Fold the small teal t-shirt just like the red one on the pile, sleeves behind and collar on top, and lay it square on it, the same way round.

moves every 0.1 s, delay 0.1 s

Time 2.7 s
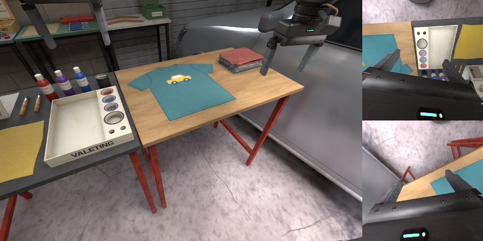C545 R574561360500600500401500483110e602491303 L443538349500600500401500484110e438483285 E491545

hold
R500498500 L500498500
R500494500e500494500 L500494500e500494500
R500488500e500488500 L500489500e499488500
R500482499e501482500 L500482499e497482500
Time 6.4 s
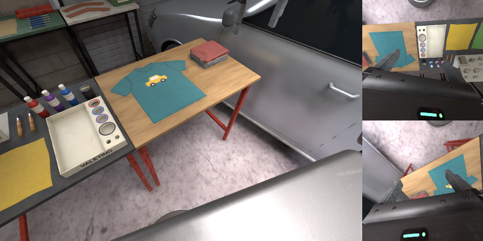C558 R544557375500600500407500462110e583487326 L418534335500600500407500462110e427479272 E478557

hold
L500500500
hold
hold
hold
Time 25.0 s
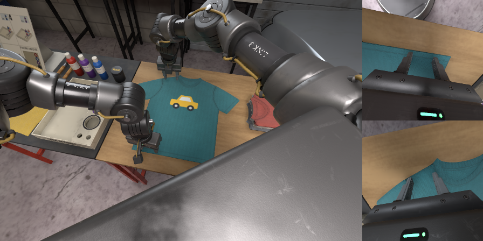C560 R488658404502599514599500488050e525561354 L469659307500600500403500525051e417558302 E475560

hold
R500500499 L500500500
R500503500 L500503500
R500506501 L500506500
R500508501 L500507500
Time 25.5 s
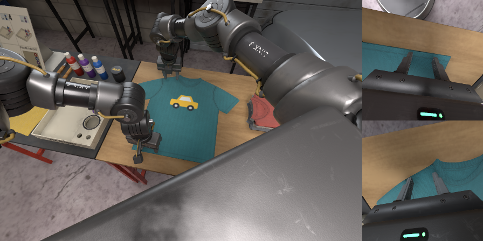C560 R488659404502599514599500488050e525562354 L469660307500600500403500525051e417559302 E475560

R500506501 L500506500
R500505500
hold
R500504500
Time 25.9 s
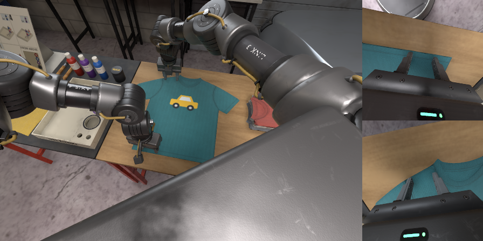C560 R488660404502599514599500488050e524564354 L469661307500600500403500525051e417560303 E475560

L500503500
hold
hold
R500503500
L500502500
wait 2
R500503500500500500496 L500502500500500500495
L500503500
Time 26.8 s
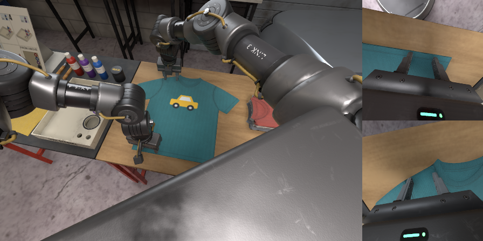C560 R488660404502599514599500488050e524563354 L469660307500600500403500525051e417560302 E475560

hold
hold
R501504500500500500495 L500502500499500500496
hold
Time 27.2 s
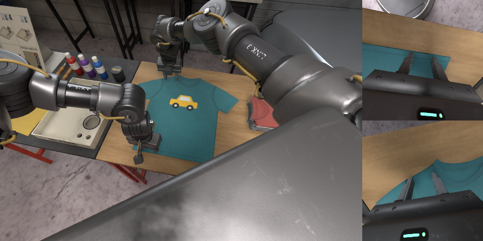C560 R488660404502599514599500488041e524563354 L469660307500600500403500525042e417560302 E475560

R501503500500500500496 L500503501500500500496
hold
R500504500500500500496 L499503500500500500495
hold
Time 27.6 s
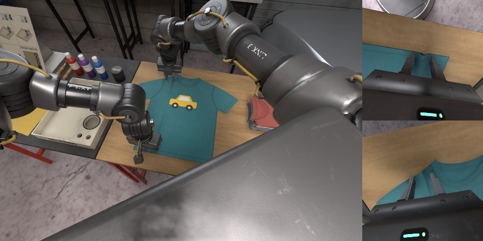C560 R488660404502599514599500488034e525563354 L469660307500600500403500525034e417560302 E475560

R500503500499500500495 L499502500500500500496
hold
R500504501500500500496 L500503500500500500496
L500503500
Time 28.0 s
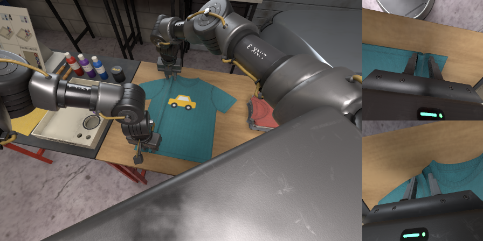C560 R488660404502599513599500488029e524563354 L469660307500600500403500526030e417560302 E475560

R501503500500500500496 L500503500500500500495
hold
R500504500500500500496 L499503501499500500496
hold
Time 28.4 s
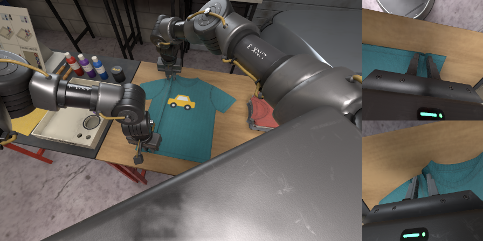C560 R488660404501599514599500488022e524563354 L469660307500600500403500526022e417560302 E475560

R500504500500500500495 L499503500500500500496
hold
R500503501500500500496 L500503500500500500495
hold
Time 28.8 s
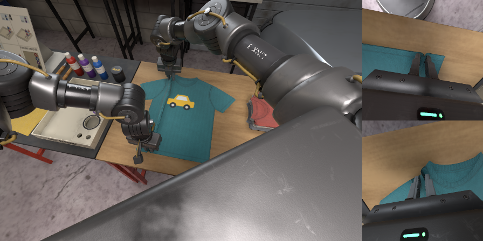C560 R488660404501599514599500488014e524563354 L469660307500600500403500526015e417560302 E475560

R501504501500500500495 L500503500500499500495
R501504500500500500495 L499502500500499500495
R501503500
L500503501
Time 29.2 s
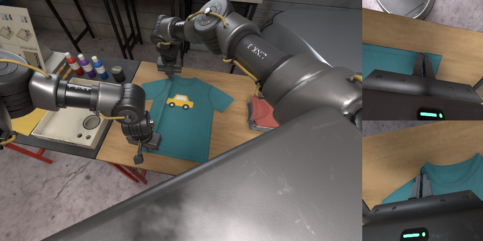C560 R488660404501599514599500488004e525563354 L469660307500600500403500525004e417560302 E475560

hold
R500504500500500499490 L500503500500500500490
hold
hold
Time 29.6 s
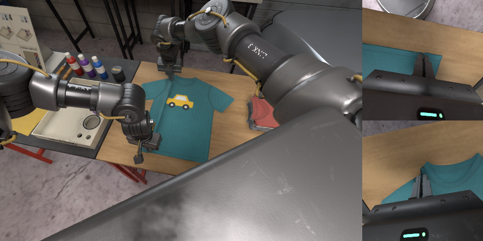C560 R488660404501599514599500488004e525563354 L469660307500600500403500525004e417560302 E475560

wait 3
R500503501
hold
hold
R502498500 L500497500
R503492500500501500500 L500491500499501500500
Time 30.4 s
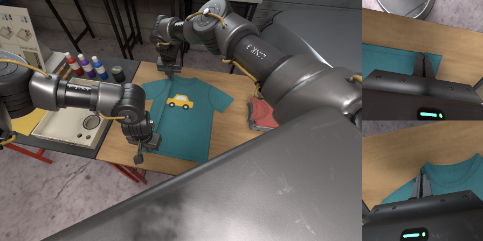C560 R488660404502599514599500488004e524563354 L469660307500600500403500525004e417560302 E475560

R505483500500502500500 L500482500499502500500
R506475499499503501500 L500475500500502500500
R508471498500503500500 L500471500500502500500
R508470498500503500500 L500472499500502500500
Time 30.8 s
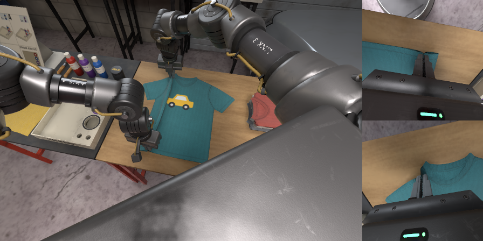C560 R490655403502599514599500486004e528558355 L469654307500600500404500527004e416555302 E475560

R507472498500503500500 L501472500500502500500
R506473498499503500500 L501473500500502500500e500475499
R507472498499503500500 L501472500500502500500
R506472498500502500500 L500473499499502501500
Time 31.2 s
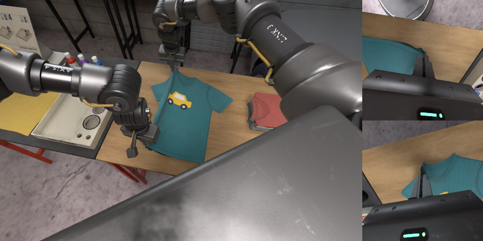C560 R493643403502599514598500482004e534550357 L469643307501600500405500530004e415546302 E475560

R506477499500502500500 L500477499
R504484499500502500500 L500483500500501500500
R502491500 L500491500500501500500
hold
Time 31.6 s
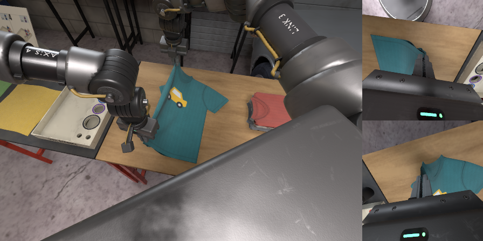C560 R495634402503599513598500479004e538543358 L469634307500600500405500532004e415539301 E475560

hold
hold
hold
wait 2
R502495500 L499495501
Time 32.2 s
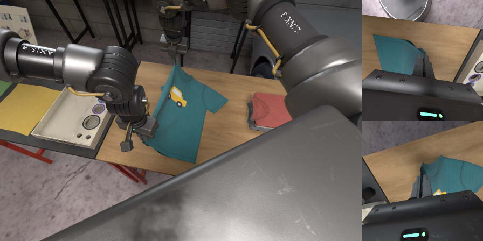C560 R495633402503599513598500478004e538543358 L470633307500600500405500532004e415538301 E475560

R504488500500501500500 L497489502501501500500
R506480500501503501500 L494480504501502501500
R507474499501505501500 L491475505501504501500
R508469499501506501500 L487469507500506502500
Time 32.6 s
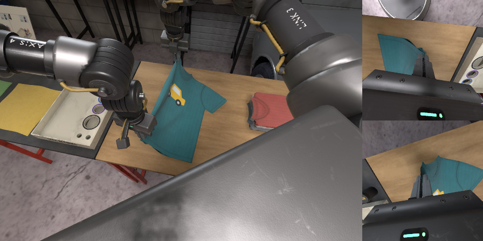C560 R497628402502599514597501476004e540540358 L468628308499600501406499534004e414535300 E475560

R510465500500508502500 L484466508500508502500
R509464500500509503500e515476498 L482464510501509503500e491462487
R510465500501509503500e515475497 L480465511501509503500e495456484
R509466498501509502500e513473495 L479466512501510503500e496458483
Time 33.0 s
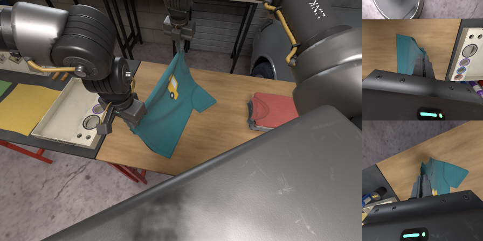C560 R500613402501599515593505464004e548530357 L461613312496600502411496545004e410519294 E475560

R509468497501510502500e514475494 L478468513501510503500
R508470497502511503500e515478495 L477470514502510503500
R508473497502511503500e515479494 L476473515502510504500
R508474496502511503500e515479493 L475474516502511504500
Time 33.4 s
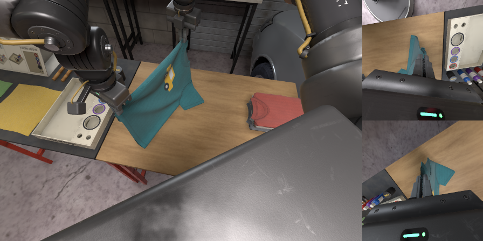C560 R504603401499599517588509453004e552523356 L453603317493600504417492555004e408510290 E475560

R507475495502511503500e513481493 L475475517503512504500
R506476494502512504500e513484494 L473476519503512503500
R504476493503513504500e512483493 L470477521503513504500
R501477492503513504500e509481492 L468478523503513504500
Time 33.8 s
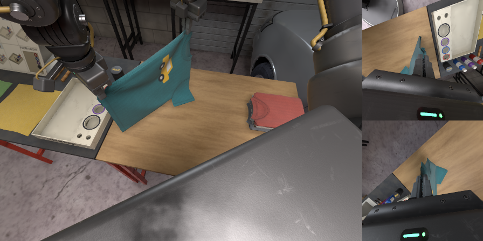C560 R506592399497598521578515439004e559514352 L441592325489599510429486569004e403502283 E475560

R499478492504514503500e507482492 L467478524504514504500
R498479491504514503500e505485493 L465479526505514504500
R496480490504514503500e503485492 L464481527505515504500
R494481488505515504500e500482490 L462481529505515504500
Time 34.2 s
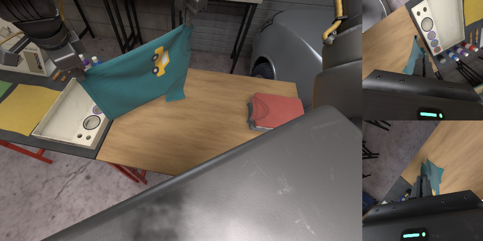C560 R506585396497597526566521428004e561509350 L430585334487598516442479579004e400499279 E475560

R492482487505516504500e496482490 L462482531506515504500
R490483486506516503500e492481489 L462483533507516504500
R488484485506516503500e487480488 L462485534507517504500e486505495
R488488486505515502500e485483489 L465487532506515503500
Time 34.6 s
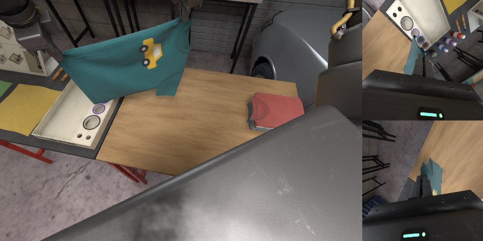C560 R503578391499594534548530418004e559502346 L415578346487596526461471587004e396497275 E475560

R488490487504513502500e485488492 L471491528505513502500
R490493490504511502500e486491493 L478493523505510502500
R493495492503508501500e489492493 L485495517504508502500
Re493495495 L493496509
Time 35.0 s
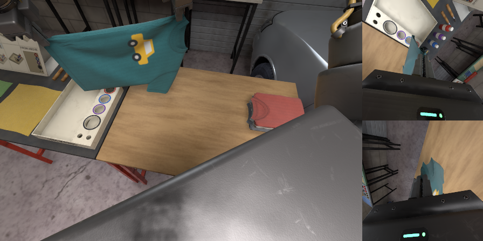C560 R498574386502592539533536413004e554496343 L404575357489593535477464590004e393500274 E475560

hold
R500500500 L500500500
hold
R500500500
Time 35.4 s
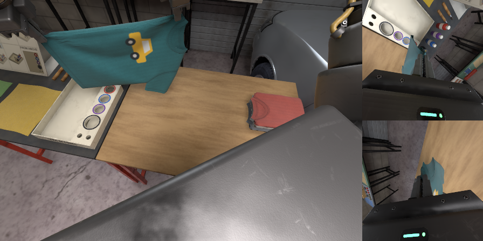C560 R498574386503592540531537412004e552495341 L403574358489593536479463590004e392500274 E475560

hold
B498500493
B493500478
L502499500 B488500460
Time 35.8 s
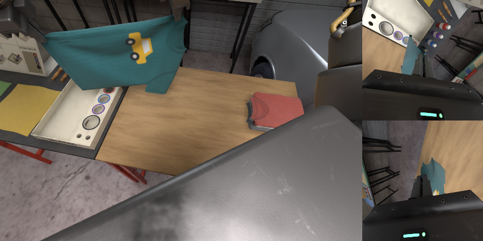C560 R498574386504592539531536412004e553495341 L403574358490593536479463590004e393500274 E475560

R505499499501501501500 B484501444
L506497500 B480501432
B478502426
R502499499 B477502424
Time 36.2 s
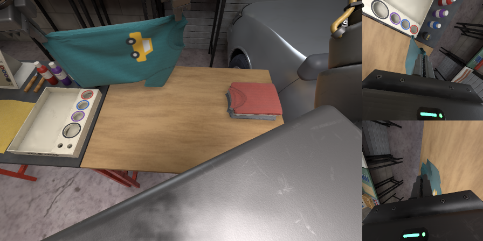C560 R498574386503592540530537412004e549495343 L403574358490593536479463590004e390500273 E475560

B478502425
R499499499 B480501434
B484501445
R498500500 B488501460
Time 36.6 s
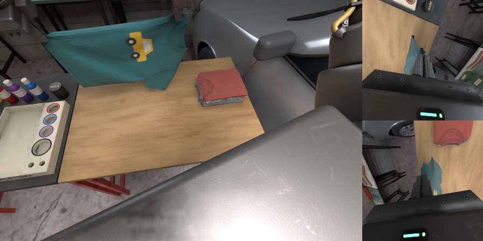C560 R498574386503591540530538413004e552495342 L403574359489593536479463590004e392500275 E475560

R497500500 L498501499 B493501477
L497501499
R495500500 L495501499
hold
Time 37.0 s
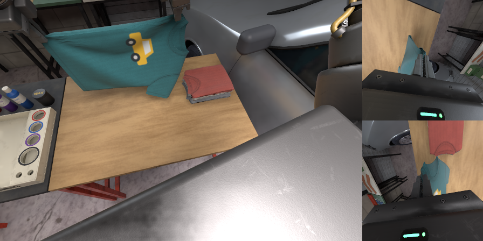C560 R498574386503591540530538412004e552495341 L403574358489593536479463590004e392500274 E475560

hold
R502500500
hold
hold
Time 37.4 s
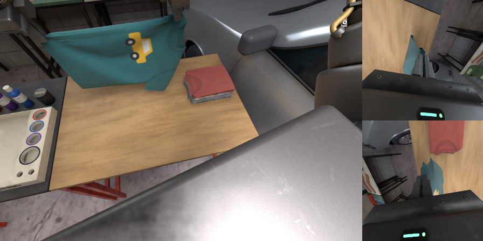C560 R498574386503591540530538412004e552495341 L403574358489593536479463590004e392500274 E475560

hold
hold
B500500500
hold
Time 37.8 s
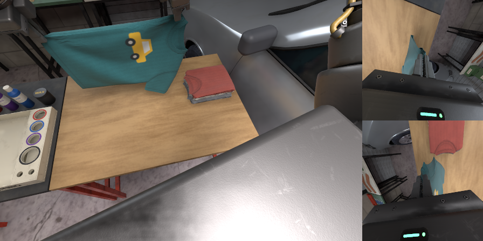C560 R498574386503591540531537412004e552495341 L403574358490593536479463590004e392500274 E475560

hold
hold
hold
hold
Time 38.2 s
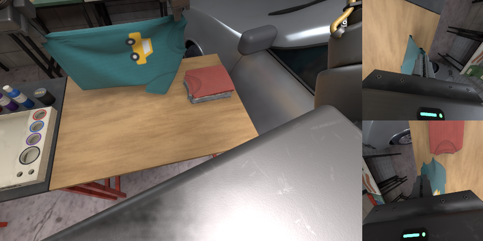C560 R498574386503591540530537412004e552495341 L403574358489593536479463590004e392500274 E475560

hold
hold
hold
hold
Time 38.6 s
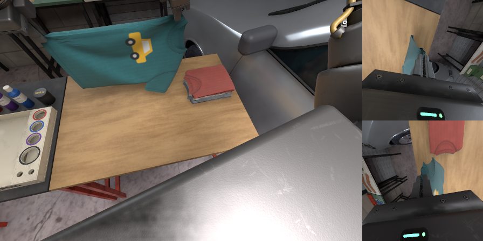C560 R498574386503591540530537412004e552495341 L403574358489593536479463590004e392500274 E475560

hold
hold
hold
hold
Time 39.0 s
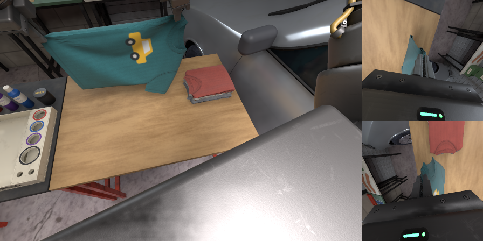C560 R498574386503591540530537412004e552495341 L403574358489593536479463590004e392500274 E475560

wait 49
R498500503 L498500504
R496500507501500500500 L496500508501501500500
R493500512502500501500 L493500515502501501500
R491500517503501501500 L490500519503501501500
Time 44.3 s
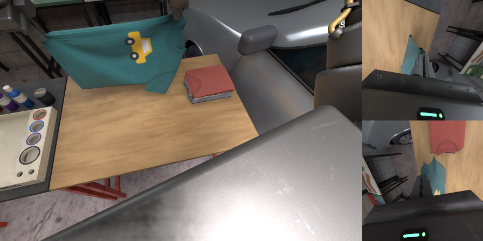C560 R497574388503591541530538413004e551495342 L402574360490593537479462590004e392501275 E475560

R489501521504501501500 L487501525504501501500
R487501524505501501500 L485501528505501501500
R486500525505501501500 L484501530505501502500
R485500525505502501500 L484500530505501502500
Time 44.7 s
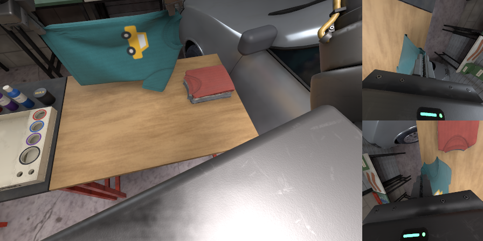C560 R492574396502589545529543414004e546498343 L397574370489590541481457588004e394504279 E475560

R486500525505502501500 L485500530505502502500
R486500525505501502500 L485500530505502501500
R486500526505501502500 L485500530506502502500
R486500526505501502500e480508500 L485500530505501502500
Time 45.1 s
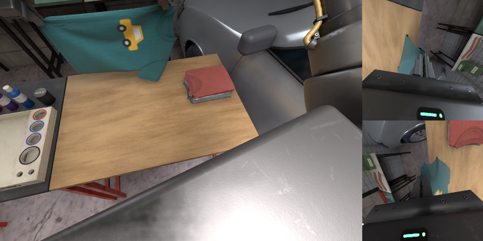C560 R487574406502586551527548417004e539501344 L391574382489588547484452586004e399510285 E475560

R486501526505502501500 L484501530505501502500
R486500525505502501500 L484500530505501501500
R487500522505501501500 L485500527505501501500
R489499519504501501500 L488500524504501501500
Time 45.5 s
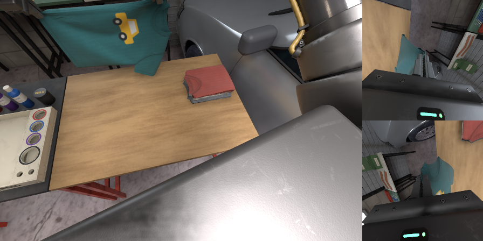C560 R480575417501583556524554420004e529506344 L384575395488584553486446583004e409522295 E475560

R492499514503501501500e489512503 L492499518504501501500e516525512
R495500510503501501500e493512504 L496498513e506513505
R498500505 L497498506e498502500
R499499501501500500500 Le499501500
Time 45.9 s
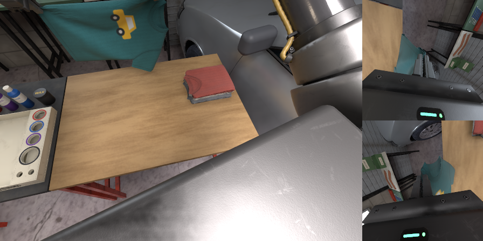C560 R478575421501581559523557421004e526510344 L382575400488582555487443581004e413529298 E475560

L499499500501500500500
hold
hold
hold
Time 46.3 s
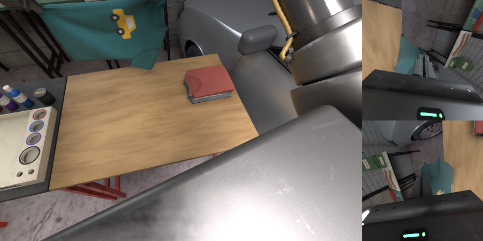C560 R478574422501581559523557421004e526510345 L382575400488582556487443581004e413529299 E475560

R502502497 L500501497
R503504493 L500503494
R504507488 L501506488500499501500e483485490
R504509483 L503509483e474485486
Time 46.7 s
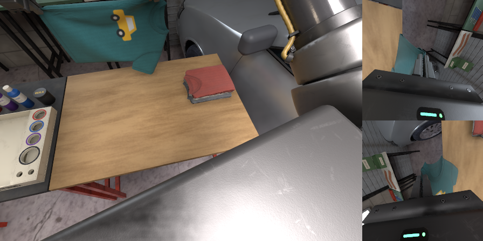C560 R478576420501581559523557421004e527510345 L381576399488582556487443581004e411527297 E475560

R505513479 L505512479e465484480
R505515476 L505514476
R505516475 L506516475
R505516476 L506515475
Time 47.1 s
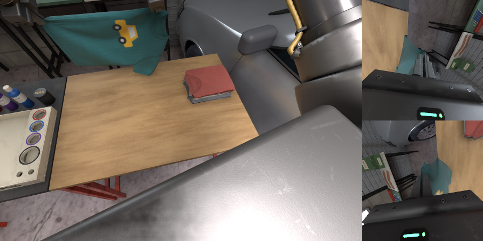C560 R480581411501580560523558422004e533509347 L384581390487582556487442581004e395520288 E475560

R506517476 L506516475
R507518476 L505517476
R506517476 L505518476
R505518476 L505518476
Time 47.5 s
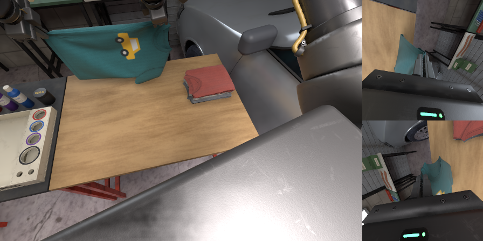C560 R483588401501580559523558422004e536510348 L386588380487582556487442581004e385519281 E475560

R505518476 L505519476
R505518476499500500500e500502501 L505518476
R505518477 L505519477499501500500
R506519477 L505519477e487502489
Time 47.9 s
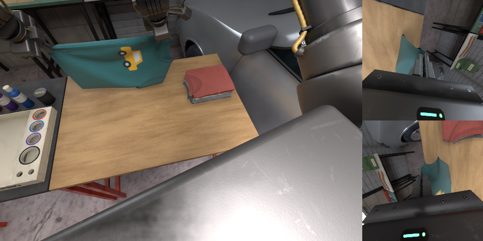C560 R484595393501581559523557421004e537511349 L388594372487582556487443581004e380521277 E475560

R506519477 L505519477
R506520478 L505519477
R505520478499500499500 L505520477499500499500
R504520478e490502498 L505520478
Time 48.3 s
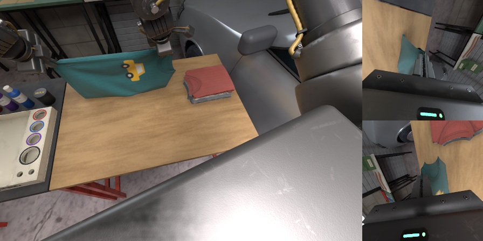C560 R486602384501581559523557421004e536513350 L390602363487582556488443581004e374522273 E475560

R504519477e486498495 L505520478
R505519477e486500496 L505520478
R506519478499501500500e489505499 L505520478
R506521478e488509500 L505520478
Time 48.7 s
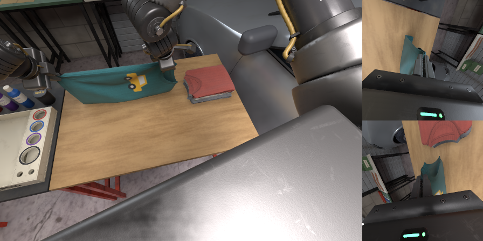C560 R489611375502582558523556420004e531515349 L392611354488583555487444582004e369527269 E475560

R505521479 L504520479
R504521479 L504521479
R504521479 L504521479
R505521479 L505521479e495510497
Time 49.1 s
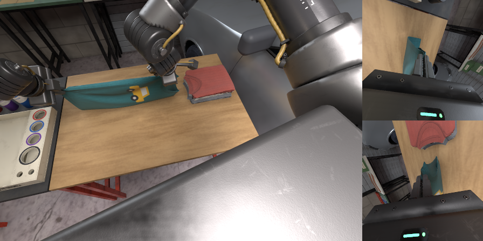C560 R490618367502582557523556420004e526518349 L393618346488583555487444582004e367530267 E475560

R505521479 L505521479
R505521479e477510493 L505521479
R505521479e473507489 L504521479
R505521479e473510489 L504522479
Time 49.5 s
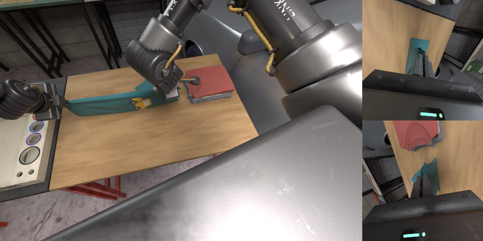C560 R492627359502582557523556420004e519524347 L395626338488583555487444582004e364534265 E475560

R505521479500500500500e477516492 L504522479e493520495
R505522480 L505521480e491524492
R505522480 L505521479e491524492
R505521479 L505521479e493520494
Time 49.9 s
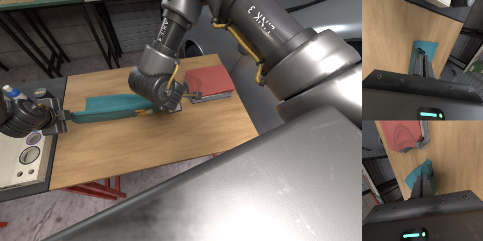C560 R494636350502582557523556420004e508531343 L397636329488583555487444582004e361544262 E475560

R505521478 L504522479e494519493
R504521479 L505521479
R505521479 L505521478
R505520479501500500500 L505520478
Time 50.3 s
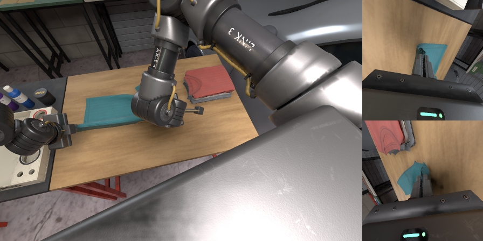C560 R496644343502582557523556420004e501539341 L399644322488583555487444582004e359549260 E475560

R505520478 L505520478e493524487
R505520478 L504520478501500501500e492528484
R504518480501500500500 L504518480e493528483
R504515483 L504515484e495521487
